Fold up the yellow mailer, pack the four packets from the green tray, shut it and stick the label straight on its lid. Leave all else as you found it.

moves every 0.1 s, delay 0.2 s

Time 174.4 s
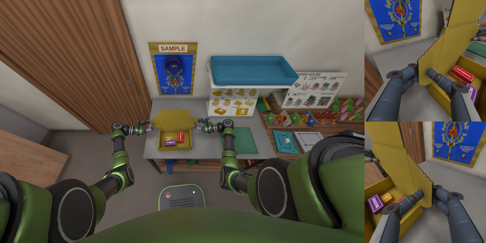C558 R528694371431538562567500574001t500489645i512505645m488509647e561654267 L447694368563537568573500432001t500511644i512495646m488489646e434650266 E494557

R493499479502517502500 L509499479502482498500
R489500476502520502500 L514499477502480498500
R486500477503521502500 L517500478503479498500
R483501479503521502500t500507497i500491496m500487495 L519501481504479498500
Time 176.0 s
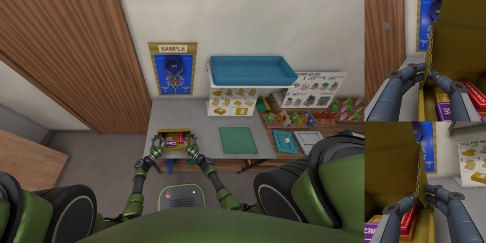C558 R517706349487500599599500513000t500491644i512506645m488507646e563654230 L459706346505500600600500495000t500509644i512494645m488493645e450655222 E494557

hold
hold
R499504499 L500503499
R500506498t500507497i500493497m500494498 L500505498
R500506498t500502499i500497499m500498499 L500505498
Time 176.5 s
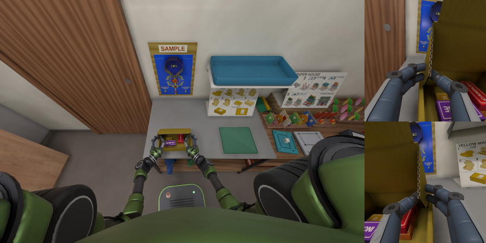C558 R518706349487500599599500513000t500491645i512506645m488507646e563654230 L459706346504499600600500496000t500509644i512494645m488493645e450655223 E494557

Rt500499500i500501500m500501500
R499502500t500498500i500502500m500502500
Rt500497500i500503500m500503500
Rt500496500i500504500m500504500
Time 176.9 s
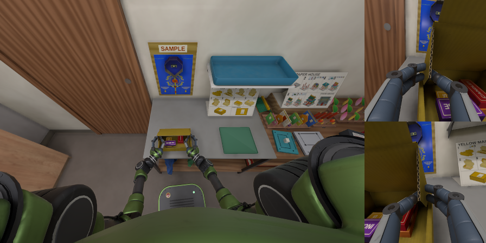C558 R518707348487500599599500513002t500489645i512508646m488509647e563654231 L459707346504499600600500496000t500509644i512494645m488493645e450655223 E494557

Rt500494500i500508500m500509499
Ri500508500
Rt500496501i500506501m500505500
hold
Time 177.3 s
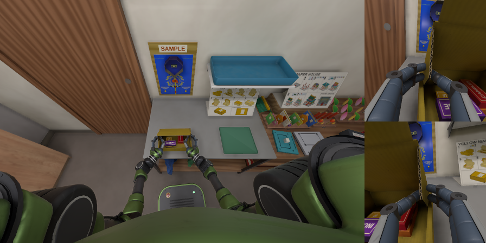C558 R518708348487500599599500513014t500484645i512514646m488515646e563654231 L459707345505499600600500495000t500509644i512494645m488493645e450655223 E494557

R500499498t500494501i500505501m500505501
R501497489500498497500t500487500i500513500m500513500
R501494477499496492500t500487500i500513500m500513500
R501489464499493487500t500490500
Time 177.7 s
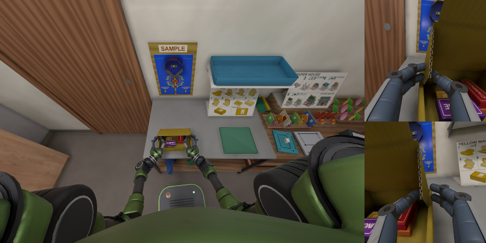C558 R518707347487501599599499513026t500478646i512521647m488521647e564654229 L459707345505499600600500495000t500509644i512494645m488493645e450655223 E494557

R499484458498492483500i500505500
R495479464498491480500
R490476475498491479500
R487473484499492479500
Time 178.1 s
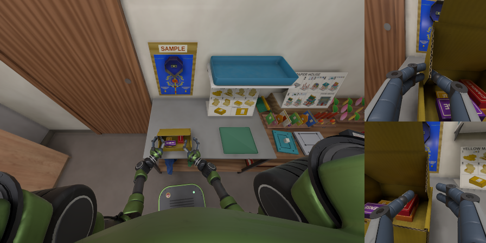C558 R517704335479505598596484521045t500468646i512530647m488530647e568649215 L459707346505499600600500495000t500509644i512494645m488493645e450655223 E494557

R485473487499492479500 Li500509497
R485472487499492479500
R485473488499492479500
R485473489499493479500
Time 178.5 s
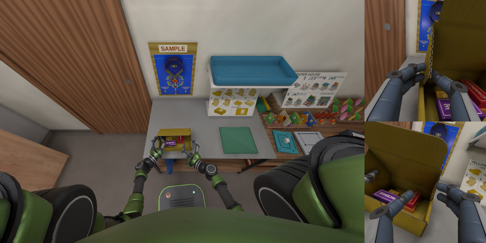C558 R512693328471515594584457533046t500468646i512531647m488531647e576644208 L459707346505499600600500495000t500509644i512494645m488493645e450655223 E494557

R484472491499493478500
R483472494499495478500
R482472498498496478500
R481471502498499478500
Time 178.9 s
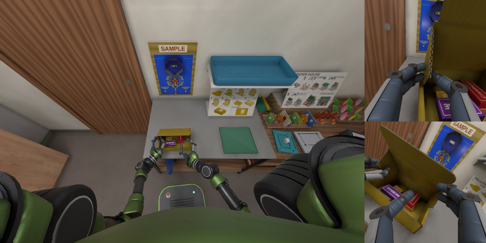C558 R506684324467523592569439540046t500468646i512531647m488531647e584643211 L459707346504499600600500496000t500509644i512494645m488493645e450655223 E494557

R480470505498500477500
R479469507499501477500
R479469508498502477500
R478469509498502477500
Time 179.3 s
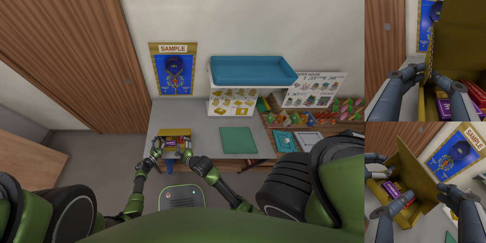C558 R499674325473533590548424543046t500468646i512531647m488531647e584648225 L459707346504499600600500496000t500509644i512494645m488493645e449655223 E494557

R477469509498502477500
R477472512498501477500
R477477516497501477500
R477488524496499479500
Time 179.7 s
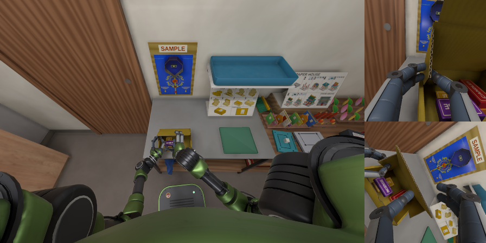C558 R491663328485541590526414543046t500468646i512531647m488531647e569655241 L459707345504499600600500496000t500509644i512494645m488493645e450655223 E494557

R478500528495498481500
R485516522492498486500
R492527510490499492500
R498535500487499497500
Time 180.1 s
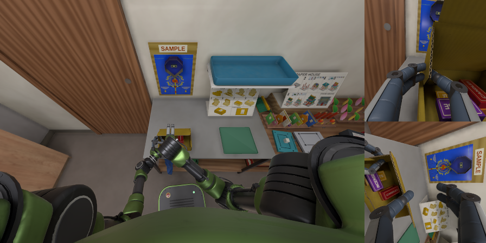C558 R484660336495547588503412547046t500468646i512531647m488531647e550655254 L459707345504499600600500496000t500509644i512495645m488493645e450655223 E494557

R500537495486500499500
R501539496485500500500 Lt500489495m500503499
R500542502485500500500t500496501
R500541510485500500500
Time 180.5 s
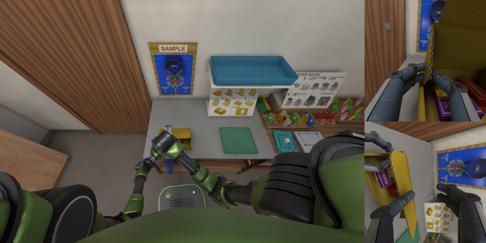C558 R482672336497561579498421561043t500471645i512531647m488531647e548655256 L459708346504500600600500496000t500509644i512494646m488493645e450655224 E494557

R500538515486500500500t500494501
R501533523489500500500t500493501
R501528527492500500500t500492501
R501518524495500500500t500493501
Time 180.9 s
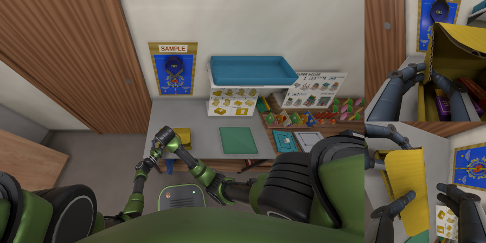C558 R482685339498575566497434575042t500472645i512531647m488531647e544654261 L459708345504500600600500496000t500509644i512494646m488493645e450655223 E494557

R501509515t500496501 Li500510496m500504499
R501500498
R501495486
R501495484t500501500
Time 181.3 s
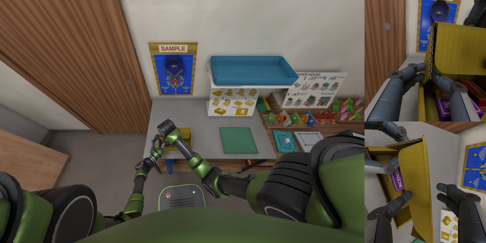C558 R482691346498579561497439579050t500464646i512531647m488531647e542653265 L459707345504500600600500496000t500509644i512494646m488493646e450655223 E494557

R501497491t500503500
Rt500503500
Rt500504500
hold
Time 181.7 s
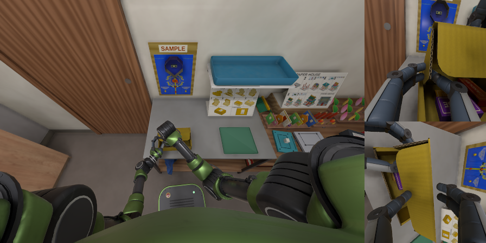C558 R482690342498579561497439579049t500464646i512531647m488531647e543654263 L459707345504500600600500496000t500509644i512494646m488493646e450655223 E494557

Rt500504500 Lt500492497i500508497m500503499
Rt500504499 Lt500497499i500503499m500501500
Rt500504499 Lt500501500i500499500m500499500
Rt500504499 Lt500502500i500498500m500498500
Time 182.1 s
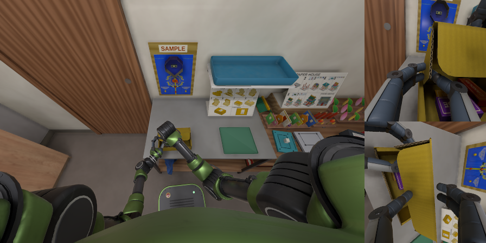C558 R482690342498579561497439579047t500466646i512531647m488531647e543654263 L459707345504500600600500496000t500509645i512494646m488493646e450655223 E494557

Lt500503500i500497500m500496500
Rt500503500 Lt500504500i500496500m500496500
Lt500503500
Rt500501500 Li500495500m500497500
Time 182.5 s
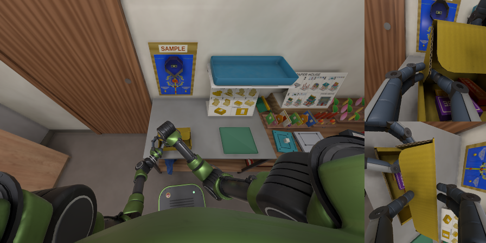C558 R482690342498579561497439579044t500470645i512531647m488531647e543654263 L459708345505500600600500495005t500512645i512491646m488489646e450655223 E494557

Lt500501500
Rt500499500 Lt500502500i500497500m500498500
Li500498500
hold
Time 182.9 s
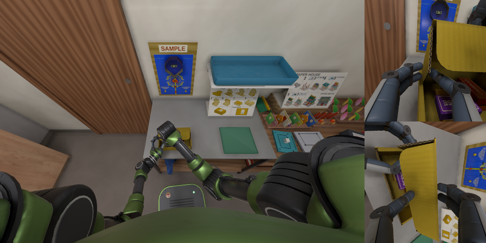C558 R482690342498579561497439579044t500470645i512531647m488531647e543654263 L459707345505500600600500495012t500515645i512486646m488486646e450655223 E494557

Rt500498501
hold
L500499498
Rt500499500 L500499489502500500500
Rt500499500 L499500479505501500500
L494500467509502499500
L485501464513504499500t500503500i500497500m500496500
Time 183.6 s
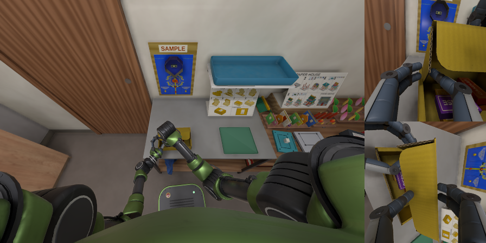C558 R482690342498579561497439579046t500468646i512531647m488531647e543654263 L459707343505499600600500495013t500516645i512485646m488486646e451654221 E494557

L469502475514506499500
R501501499 L456503492513508499500
R500506499501500500500 L458503502509507499500
R500513497503500500500 L470502505505505499500
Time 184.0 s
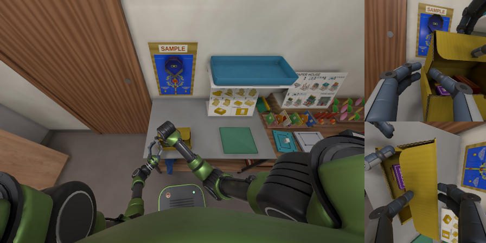C558 R482690343498579561497439579046t500468646i512531647m488531647e543654263 L452708333510484598599500490018t500518645i512483646m488483646e452655228 E494557

R500518495504499500500 L485501503
R501521493505499500500 L494499501501501500500
R501522491506500500500
R501523491507500501500
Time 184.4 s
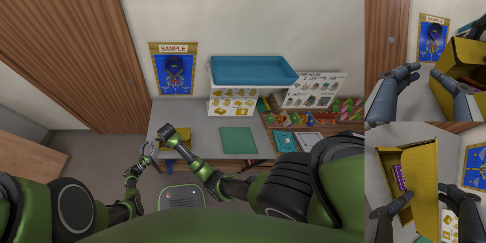C558 R482694341497577564497436577047t500468646i512532647m488532647e546654260 L443709334516478596599500484019t500519645i512482646m488482646e448656236 E494557

R501523491508500501500 L501500500
R501523491508500501500m500498499
R501520491506500500500i500498499
R501516491
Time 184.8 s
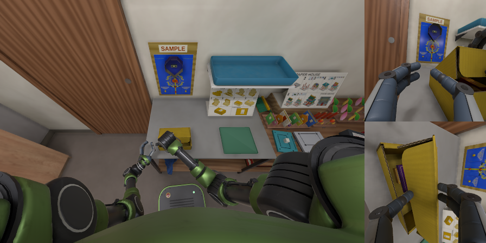C558 R482702339497571570497430571047t500467646i512532647m488532647e549655256 L442709334516477596599500484019t500519645i512482646m488482646e448656237 E494557

R501510494m500498500
Rt500503499
Rt500507499i500495500m500495500
R501501499
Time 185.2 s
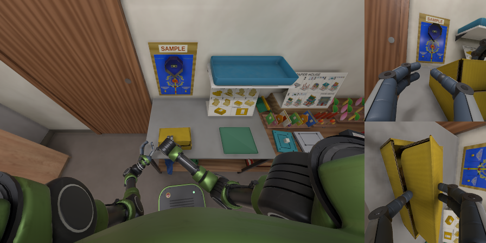C558 R482707336497568573497427568050t500466646i512533646m488533646e551655254 L442709334516477596599500484019t500519645i512482646m488482646e448656237 E494557

Ri500494499m500494499
Ri500494499
Rt500503499i500496499m500496499
R501500499496500500500t500501500i500499500m500499500
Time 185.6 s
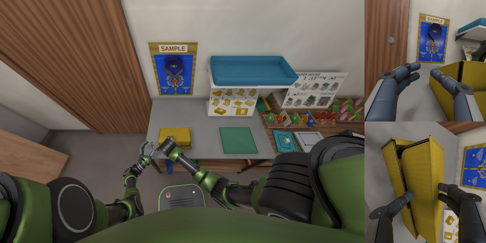C558 R482707336497568573497427568046t500469645i512532647m488532646e551655254 L442709334516477596599500484019t500519645i512482646m488482646e448656237 E494557

R501500497492500500500t500499500i500501500m500501500
R501500496486500500500t500497500i500502500m500502500
R501500495483500499500t500499500
R501501495482500499500t500498500i500501500m500501500
